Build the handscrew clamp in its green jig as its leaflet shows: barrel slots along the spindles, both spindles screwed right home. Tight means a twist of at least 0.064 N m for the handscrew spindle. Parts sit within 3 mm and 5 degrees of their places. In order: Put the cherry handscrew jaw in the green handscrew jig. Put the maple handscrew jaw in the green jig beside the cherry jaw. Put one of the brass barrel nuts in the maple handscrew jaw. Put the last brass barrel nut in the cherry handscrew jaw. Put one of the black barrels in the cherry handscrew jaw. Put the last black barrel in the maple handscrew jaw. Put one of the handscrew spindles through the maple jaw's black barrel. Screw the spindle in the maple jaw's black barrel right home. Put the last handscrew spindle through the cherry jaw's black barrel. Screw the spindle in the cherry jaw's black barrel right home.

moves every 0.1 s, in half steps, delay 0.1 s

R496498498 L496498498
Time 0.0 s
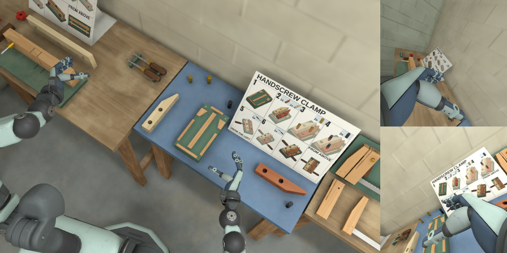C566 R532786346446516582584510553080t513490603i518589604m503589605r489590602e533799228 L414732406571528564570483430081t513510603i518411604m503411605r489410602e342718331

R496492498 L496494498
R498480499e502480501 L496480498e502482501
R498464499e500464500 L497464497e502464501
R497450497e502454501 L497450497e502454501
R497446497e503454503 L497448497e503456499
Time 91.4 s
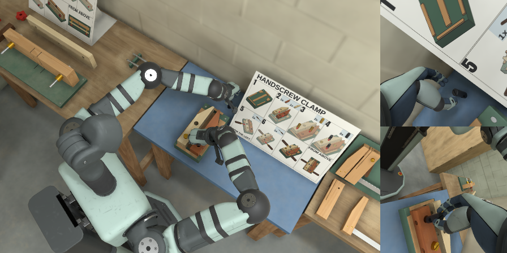C566 R511811374507597522403502522012t513526604i520551605m505551605r492535549e545735298 L545824429500600500439500420038t513486604i520436605m506435606r492466555e468746407

R499508497e504514502
R497504497
R497502497
R495500496499502502500
R497500497495502502500
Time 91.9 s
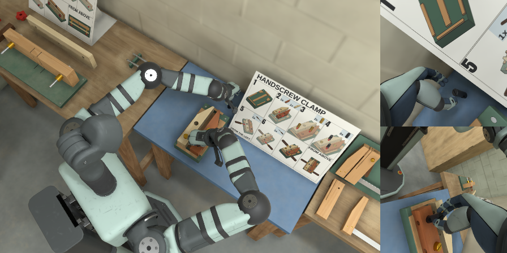C566 R511813373507597522403502523012t513526604i520551605m505551605r492535549e546737297 L545824429500600500439500420038t513486604i520436605m506435606r492466555e468746407

R499500502486500503500
R502498510478498506500
R503498514475500509500
R501502513477500508500
R501504509482500506500
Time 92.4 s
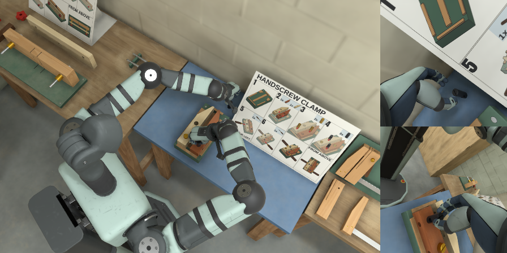C566 R512813375501600504403500523012t513526604i520551605m505551605r492535549e541737307 L545824429500600500439500420038t513486604i520436605m506435606r492466555e468746407

R500504504490500502500 L496498498
hold
hold
R499498497500500500500
hold
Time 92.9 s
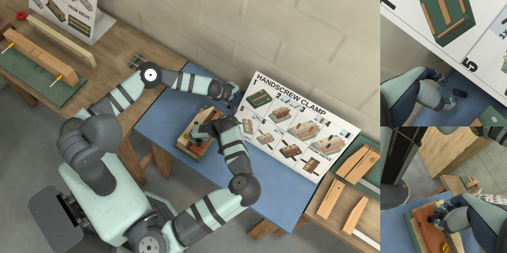C566 R512814376500600500403500523012t513526604i520551605m505551605r492535549e540737310 L544824429500600500439500420038t513486604i520436605m506435606r492466555e468746407

hold
hold
R496510498
R497522497
R499526497
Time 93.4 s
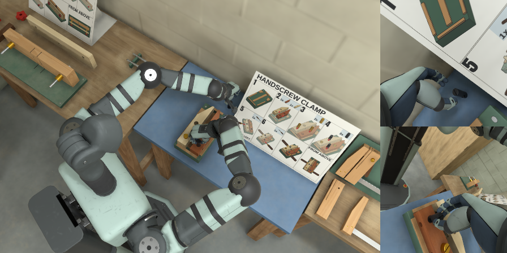C566 R512816376500600499403500523012t513526604i520551605m505551605r492535549e540739310 L544824429500600500439500420038t513486604i520436605m506435606r492466555e468746407

R501522498
R499516497
R498510499t500505499i499498500r500501499
R498504499t500502500i500499500m500499500r500500499
Rt500499500i500501500m500501500r500499500
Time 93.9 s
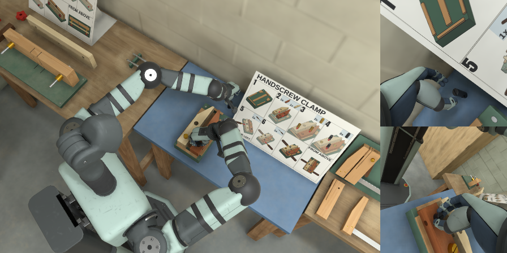C566 R512821376500600499403500523012t513526604i520551605m505551605r492535548e540741311 L544824429500600500439500420038t513486604i520436605m506435606r492466555e468746407

Rr500499501
Rt500499500i500501500m500501500
Rt500499500i500501500m500501500
Rt500497500i500503500m500503500
Rt500494500i500507500m500508500r500500502
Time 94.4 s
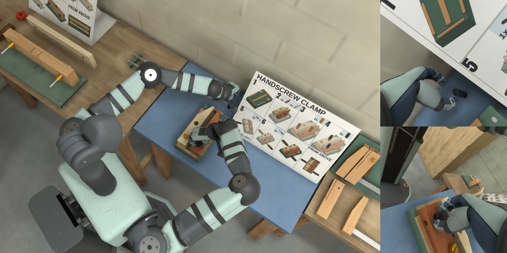C566 R512821376500600500403500523016t513524604i520553605m505553605r492534549e540741311 L544824429500600500439500420038t513486604i520436605m506435606r492466555e468746407

Rr500500504
Rt500496500i500505500r500499505
hold
Rr500500503
hold
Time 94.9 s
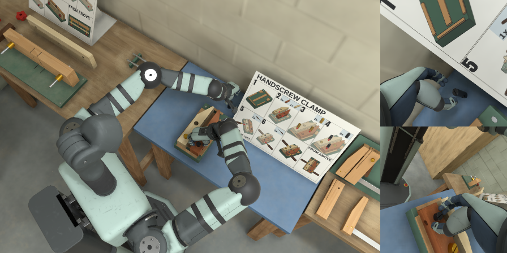C566 R512821376500600500403500523029t512519604i520560605m505560605r492534555e540741311 L544824429500600500439500420038t513486604i520436605m506435606r492466555e468746407

hold
R500478496500502500500 L499510497
R504458491502504501500 L499524497t500498500i500502500m500502500
R518458477507514503500 L497526497i500501500
R535470463511524505500e537506422 L497522497t500493499i500503499m500503499r500500499
R545480454514530504500 L500518496t500499500i500502500m500502500r500500501
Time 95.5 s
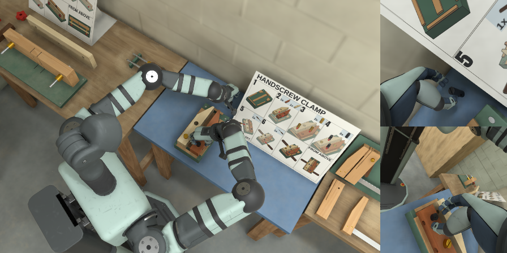C566 R516813372498600504405497533029t512519604i520560605m505561605r492534555e545738300 L544829429500600500439500420033t513483604i520437605m506437605r492466555e469749407

R548484453516532503500 L500518496t500497500i500504500m500504500
R546484452516532503500 Lt500495500i500507500m500507500r500500501
R545484454516532503500 Lt500491500i500510500m500510500
R545484454517532501500 L497498501t500494500i500506500m500503500
R546484452518532499500 Lt500496499i500502499m499502499r500500499
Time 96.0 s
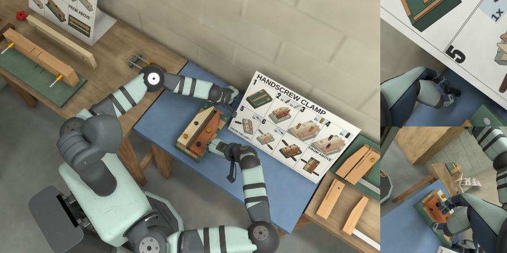C566 R529809360500598520419488558029t512519604i520560605m505561605r492534555e551742273 L545831429500600500439500420016t513475604i520447605m506446605r492466556e469750407

R547486450516532498500 Lt500502500i500501500m500502500
R549488451514534497500 Lt500499500i500504500m500505500
R548488453512534497500e484528415 Lt500498501i500503501
R548488453512534497500 Li500503500
R549492451512534498500 Lt500498499i500500499
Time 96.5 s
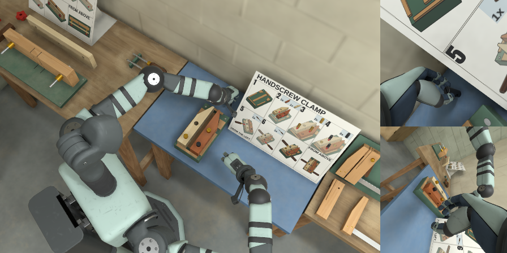C566 R543806348510594531441481578029t512519604i520560605m505561605r492534555e547748248 L545831429500600500439500420014t513475605i520449606m506449606r492466555e469751406

R551492450512534498500 Lt500494498i500502499m500503498r500500498
R551494450510534498500
R551494450508534497500 Lt500493498i499504499m500504498r500500497
R551496450508536497500 L496498500
R553498451507536499500 Lr500500498
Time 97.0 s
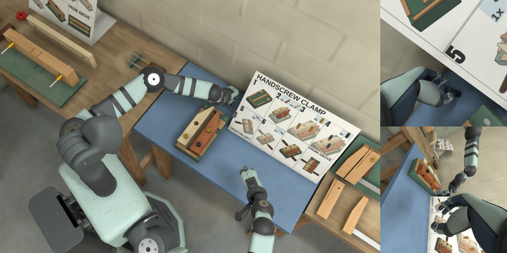C566 R559805334523591534468474591029t512519604i520560605m505561605r492534555e538755230 L545832429500600500439500420012t513474604i520450605m506449605r492466552e469751407

R554498449505536498500 Lr500500498
R554500449505536498500
R551502450504536500500
R553502451504536500500 Lr500499498
R553502451506536500500
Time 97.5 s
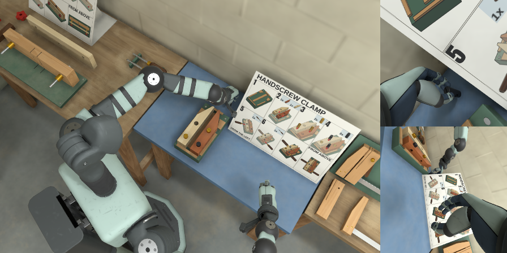C566 R574805320534589529499469595029t512519604i520560605m505561605r492534555e530760221 L545831429500600500439500420012t513474604i520450605m506449605r492466550e469751407

R553502451506536500500
R551502452504534500500
R550502454504534500500
R539502464504528500500
R526500474503520499500
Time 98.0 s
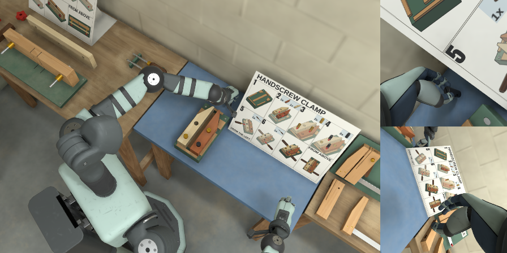C566 R588806308541588522528465589029t512519604i520560605m505561605r492534555e525763217 L545831429500600500439500420012t513474604i520450605m506449605r492465549e469751407

R513500486500510500500
hold
hold
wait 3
R495496502
hold
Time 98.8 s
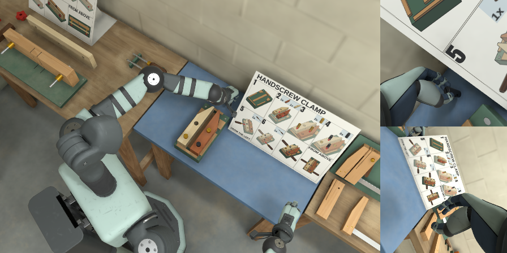C566 R590807306542588520532465588029t512519604i520560605m505561605r492534555e525764216 L545831429500600500439500420012t513474604i520450605m506449605r492465549e469751407

R495498502
hold
hold
L498480499
L496464498
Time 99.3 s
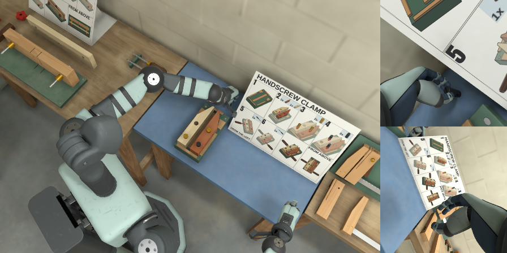C566 R590807307542588520532465588029t512519604i520560605m505561605r492534555e525764216 L545831429500600500439500420012t513474604i520450605m506449605r492465549e469750407

L496458500
L496466500
L497478501
hold
hold
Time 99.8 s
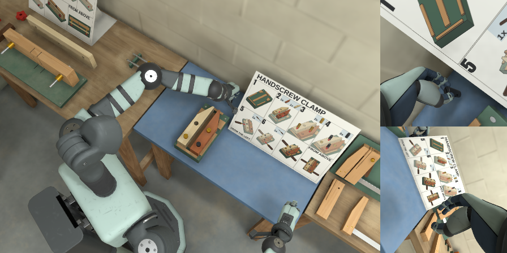C566 R590806307542588520532465588029t512519604i520560605m505561605r492534555e525764216 L545823429500600500439500420012t513474604i520450605m506449605r492465549e468746407

hold
L494474500e497494503
L493446497500502500500
L484424491504510500500
L475418483507520499500
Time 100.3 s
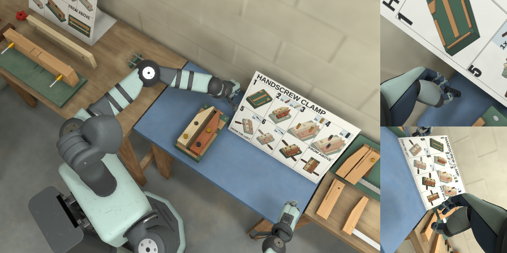C566 R590807307542588520532465588029t512519604i520560605m505561605r492534555e525763216 L544814428500600501437501422012t513474604i520450605m506449605r492465549e465740408

L466430477510528498500
L462452473512534498500
L460472472512536498500
L460484472512536497500
L460492470512538497500e447494532
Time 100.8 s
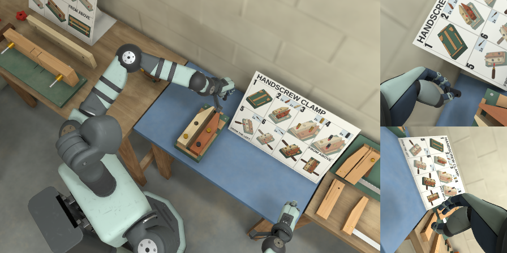C566 R590807307542588520532465588029t512519604i520560605m505561605r492534555e525763216 L535802421504599512417510446012t513474604i520450605m506449605r492465549e451729415

L460496472510538496500
L460498472509536493500
L460498472509536493500
L460500472509536495500
L462500473507538494500
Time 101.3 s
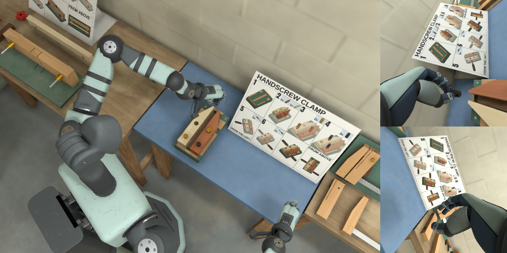C566 R590806307542588520532465588029t512519604i520560605m505561605r492534555e525763216 L525802413514597518404518478012t513474604i520450605m506449605r492465549e436730423

L462502473505538493500
L459504474505538493500
L459504474504538495500
L460504472503540499500
L462506473501540503500
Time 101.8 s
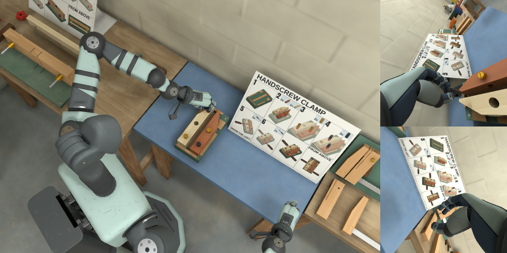C566 R590806307542588520532465588029t512519604i520560605m505561605r492534555e525763216 L516803406524596515404522514012t513474604i520450605m506449605r492465549e420735428

L463506474500538504500e466520509
L463510474501538507500
L463514475501536509500
L473524482501526507500
L483532489500514504500t501493498i500502499m499504499r500499499
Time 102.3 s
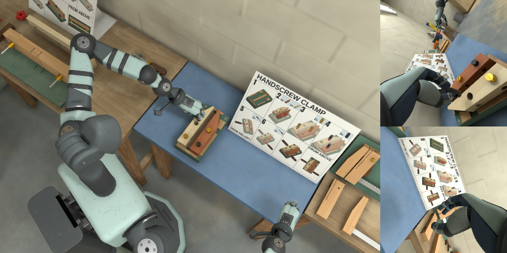C566 R590806307542588520532465588029t512519604i520560605m505561605r492534555e525763216 L507807399523597509412517544012t513474604i520450605m506449605r492465549e414738429

L492524494
L496506498500502500500
hold
hold
hold
hold
